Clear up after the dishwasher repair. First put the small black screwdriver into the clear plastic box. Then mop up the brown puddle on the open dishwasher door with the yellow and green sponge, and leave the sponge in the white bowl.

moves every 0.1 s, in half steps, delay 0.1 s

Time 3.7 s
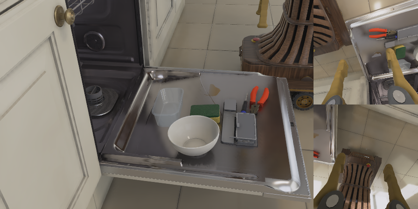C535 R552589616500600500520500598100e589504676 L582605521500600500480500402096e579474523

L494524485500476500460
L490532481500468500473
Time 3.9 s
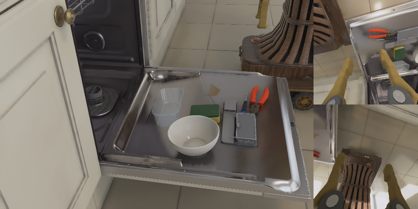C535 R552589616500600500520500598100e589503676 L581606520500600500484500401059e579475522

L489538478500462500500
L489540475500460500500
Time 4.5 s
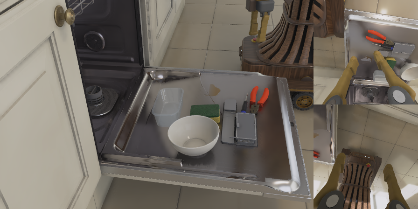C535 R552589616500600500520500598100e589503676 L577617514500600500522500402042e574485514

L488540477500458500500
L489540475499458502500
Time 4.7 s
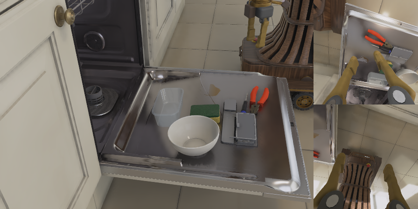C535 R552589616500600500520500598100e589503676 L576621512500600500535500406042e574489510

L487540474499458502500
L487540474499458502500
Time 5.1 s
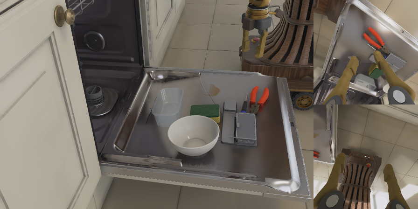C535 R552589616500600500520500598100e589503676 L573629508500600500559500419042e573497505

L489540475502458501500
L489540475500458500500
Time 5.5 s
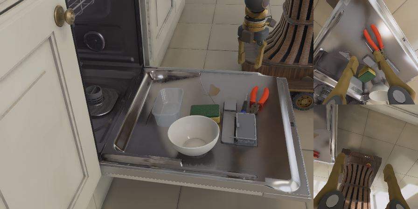C535 R552589616500600500520500598100e589503676 L571637503501600500578500437042e573505500

L489540478499458502500
L491542479499458502500
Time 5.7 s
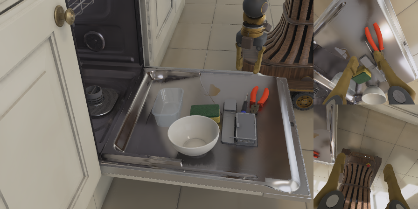C535 R552589616500600500520500598100e589503676 L569641501500600500586500449042e572509499

L492550482500466500500
L491564483500474500500
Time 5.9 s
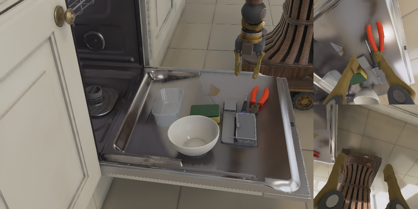C535 R552589616500600500520500598100e589503676 L568645500500600500592500460042e572513498

L493568487500484500500
L498562492
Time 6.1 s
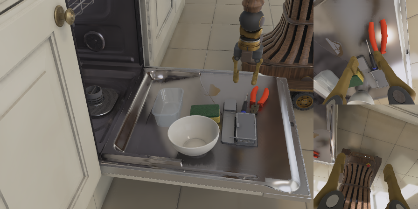C535 R552589616500600500520500598100e589503676 L567651498501600500595499467042e572518497

L500540496
L501520498
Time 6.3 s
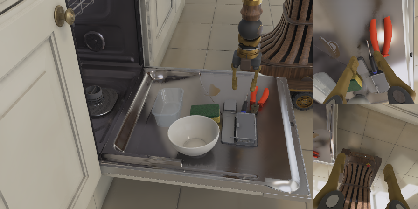C535 R552589616500600500520500598100e589503676 L567657498501600500595499469042e572524497

hold
hold
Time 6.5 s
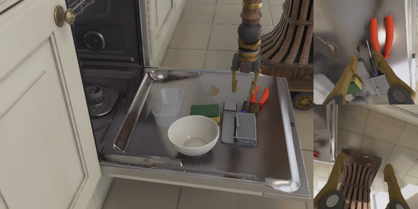C535 R552589616500600500520500598100e589503676 L567658498501600500595499469042e572527497

hold
hold
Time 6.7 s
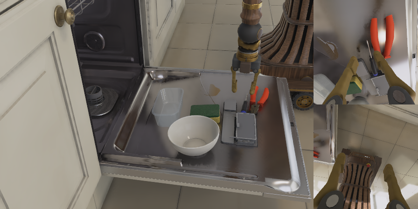C535 R552589616500600500520500598100e589503676 L567658498500600500595500469042e572527497

hold
L504496497
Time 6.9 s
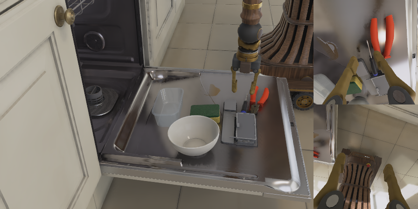C535 R552589616500600500520500598100e589504676 L567658498500600500595500469042e572527497

hold
L504496497
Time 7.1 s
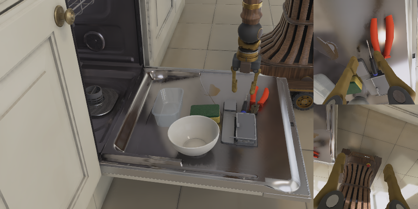C535 R552589616500600500520500598100e589504676 L567658497500600500595500469042e572527496

hold
hold
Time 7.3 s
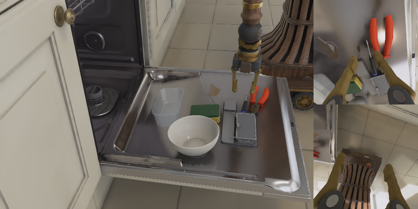C535 R552589616500600500520500598100e589504676 L567658497500600500595500469042e572527496

L503498499500500500482
hold
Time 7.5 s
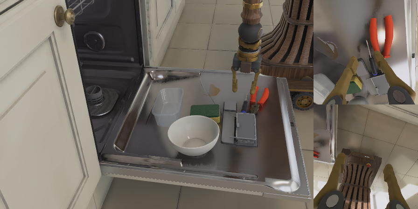C535 R552589616500600500520500598100e589504676 L567658497500600500595500469042e572527496

hold
hold
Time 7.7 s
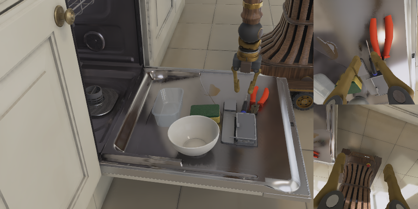C535 R552589616500600500520500598100e589504676 L567658497500600500595500469024e572527496

L503502499
L502520497
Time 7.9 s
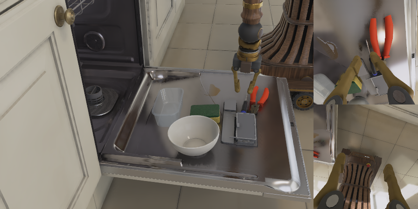C535 R552589616500600500520500598100e589504676 L567658497500600500595500469024e572527496

L503538495501500503500
L505540496
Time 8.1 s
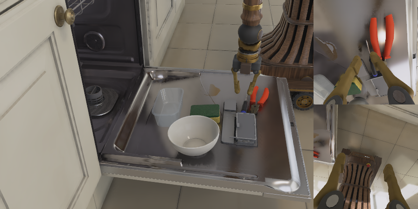C535 R552589616500600500520500598100e589503676 L567660497500600500595500469024e572528496

L506530497
L511516497
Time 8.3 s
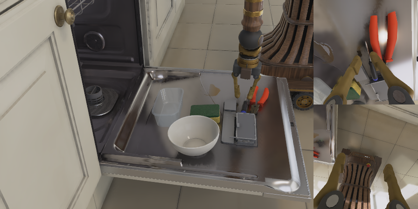C535 R552589616500600500520500598100e589504676 L568664497500600500595501469024e573532495

L521510496
L530510491
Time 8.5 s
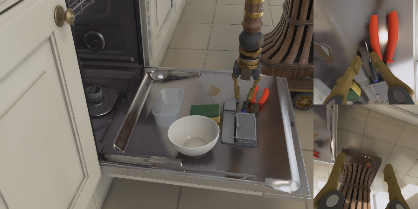C535 R552589616500600500520500598100e589503676 L568665497499600500595501469023e574534495

L538510489
hold
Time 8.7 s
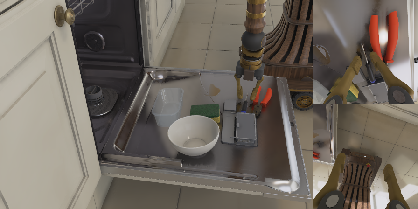C535 R552589616500600500520500598100e589504676 L571665496500600500595500469024e574534494

hold
L493510501
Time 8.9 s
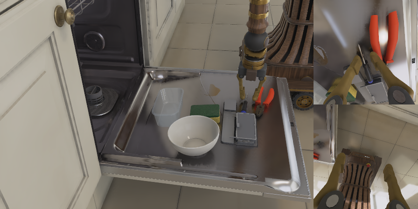C535 R552589616500600500520500598100e589504676 L572665496500600500595500469024e576534492

L485514503
L484518505
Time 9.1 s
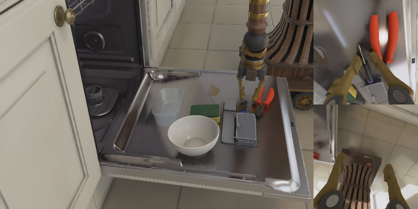C535 R552589616500600500520500598100e589504676 L571665496501600500595499469025e575534493

L492516502
hold
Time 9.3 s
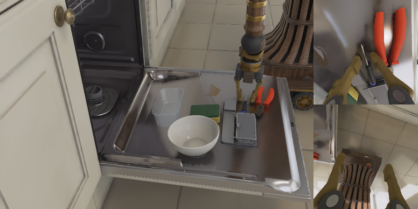C535 R552589616500600500520500598100e589504676 L570667496500600500595500469024e575536494

hold
hold
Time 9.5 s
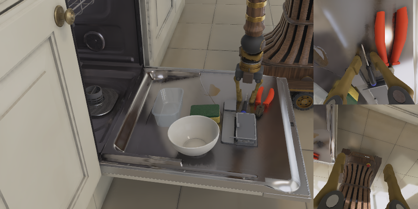C535 R552589616500600500520500598100e589503676 L570667496500600500595500469025e575536494

L500502500500500500490
L500502500500500500490
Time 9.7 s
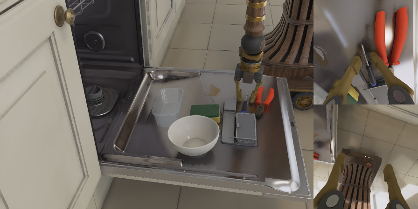C535 R552589616500600500520500598100e589503676 L570667496500600500595500469025e575536494

L500502500500500500490
L501500498500500500493
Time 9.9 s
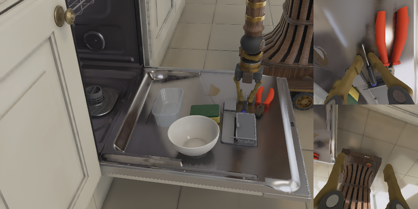C535 R552589616500600500520500598100e589504676 L569668496500600500595500469015e574536495

L503500499500500500493
L503498499500500500495
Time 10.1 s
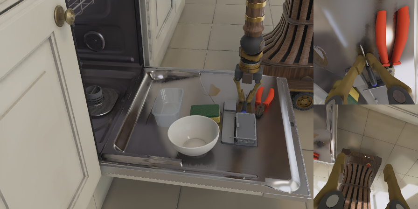C535 R552589616500600500520500598100e589504676 L569668496500600500595500469005e574537495

hold
hold
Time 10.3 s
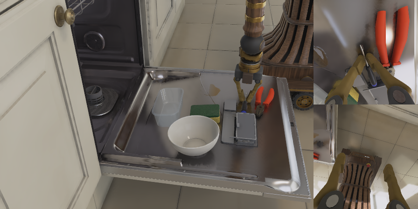C535 R552589616500600500520500598100e589504676 L569668496500600500595500469003e574537495

hold
hold
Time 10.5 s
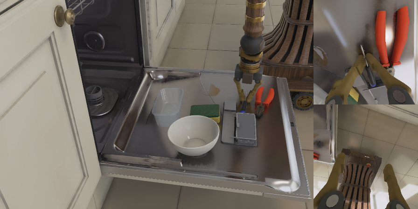C535 R552589616500600500520500598100e589504676 L569668496500600500595500469002e574537495

L500494500
L498474499
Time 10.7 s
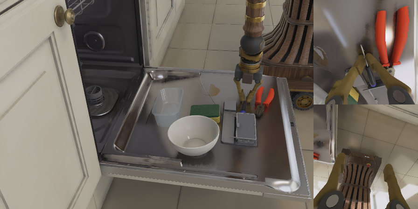C535 R552589616500600500520500598100e589503676 L569668496500600500595500469002e574537495

L491450500501498503500
L465434497504492509500
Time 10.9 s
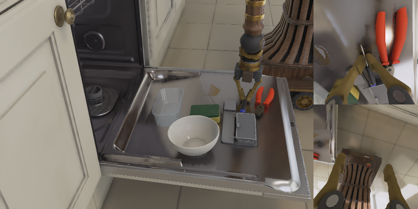C535 R552589616500600500520500598100e589504676 L569665496500600500595500469002e574535495

L437430495508482514500
L412434494510476519500
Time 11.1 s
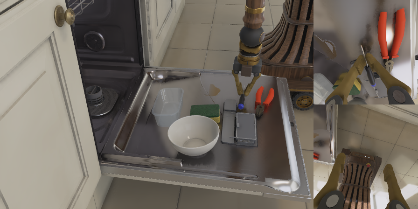C535 R552589616500600500520500598100e589504676 L565659496497600502596504472002e575530493

L395440495510472519500
L385456493511472522500
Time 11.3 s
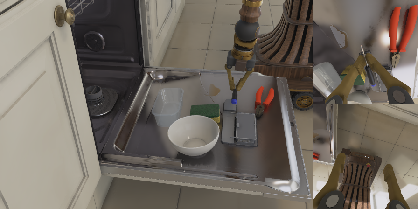C535 R552589616500600500520500598100e589504676 L557653496491599505598510480002e576524491

L376470493511472522500
L374482492512472523500
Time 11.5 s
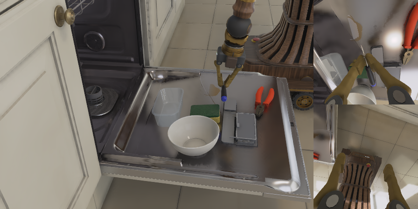C535 R552589616500600500520500598100e589504676 L546650495484598507598517490002e576522491

L373488494512472523500
L376492493511472522500
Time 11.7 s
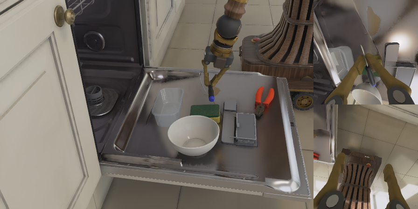C535 R552589616500600500520500598100e589503676 L534648495477597509597523499002e576523491

L376494493511472522500
L379494495511474522500
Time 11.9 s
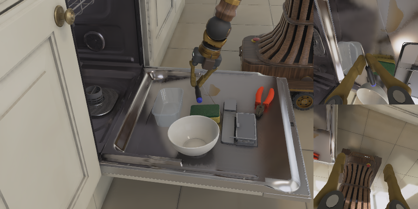C535 R552589616500600500520500598100e589503676 L522648494470595510595530509002e575526493

L391494494509476521500
L413494495506480517500
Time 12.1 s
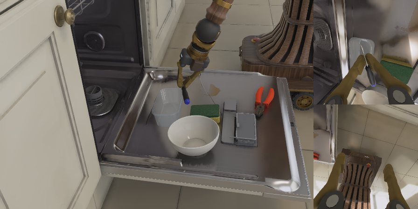C535 R552589616500600500520500598100e589503676 L511648493463592511592535517002e573531495

L440494497505484512500
L469496499502490508500
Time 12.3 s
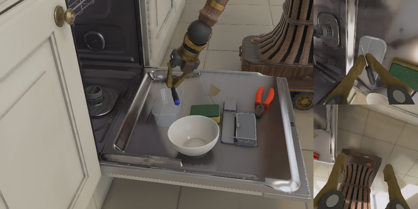C535 R552589616500600500520500598100e589503676 L503647493458590510589539524002e572535498

hold
hold
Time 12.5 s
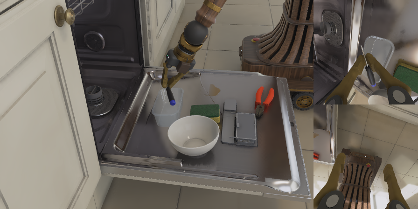C535 R552589616500600500520500598100e589503676 L500647493456589510587541527002e571538500

hold
hold
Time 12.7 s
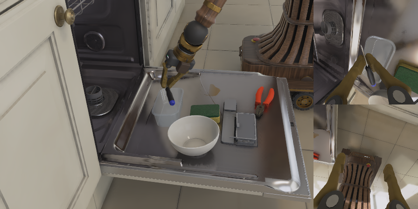C535 R552589616500600500520500598100e589503676 L499647493455589510587541527002e571538500

hold
L509520496
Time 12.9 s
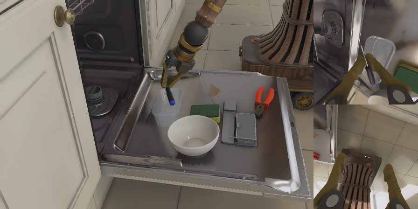C535 R552589616500600500520500598100e589503676 L499647493455589510587541527002e572538500

L510544494
L513558498
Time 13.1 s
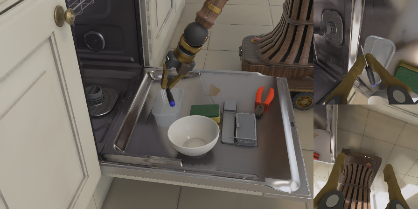C535 R552589616500600500520500598100e589503676 L500649492455589510587541527002e572539500

L512552500498498499500
L513544498
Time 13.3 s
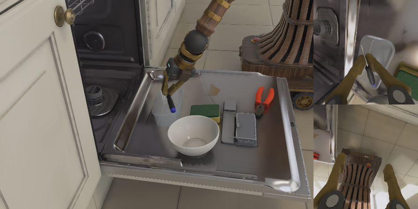C535 R552589616500600500520500598100e589504676 L500655492456589510587541527002e572546502

L513536501
L512522500500500500500
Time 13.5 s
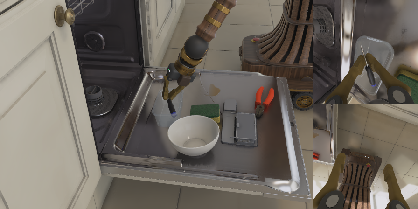C535 R552589616500600500520500598100e589503676 L500660492456589509587540527002e573552505

hold
L509496500
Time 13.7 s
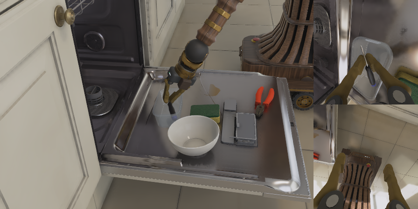C535 R552589616500600500520500598100e589503676 L501662492456589509587540527002e574556506

hold
hold
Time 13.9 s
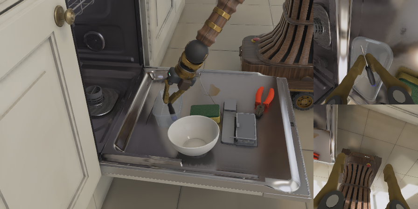C535 R552589616500600500520500598100e589503676 L501662492456589509588540527002e575557507

L509492500500500500510
L511492501500500500509
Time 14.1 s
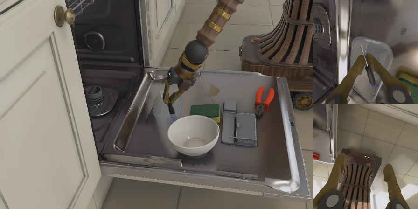C535 R552589616500600500520500598100e589503676 L501662492456589509588540527002e575557507

hold
hold
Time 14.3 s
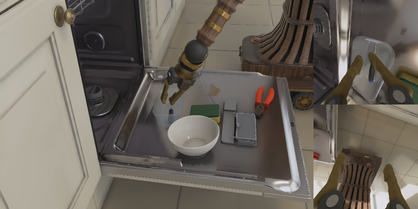C535 R552589616500600500520500598100e589503676 L501662492456589509588540527015e575557507

L512482500
L515460497499500502500
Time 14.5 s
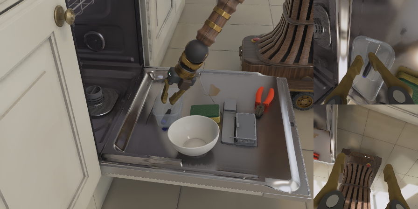C535 R552589616500600500520500598100e589504676 L501662492456590509588540527015e575557507

L521434496
L526416494
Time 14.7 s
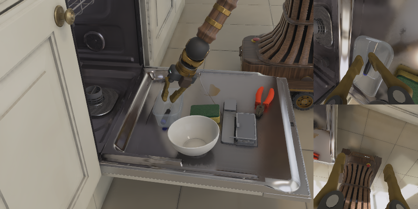C535 R552589616500600500520500598100e589504676 L502658492456589509587541527015e574553505

L525422496
L518450496
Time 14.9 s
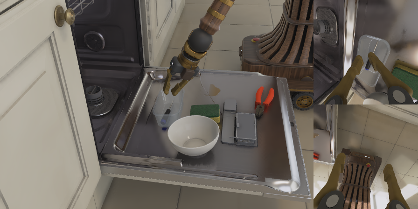C535 R552589616500600500520500598100e589504676 L503651492455589509587541527015e573542499

hold
hold
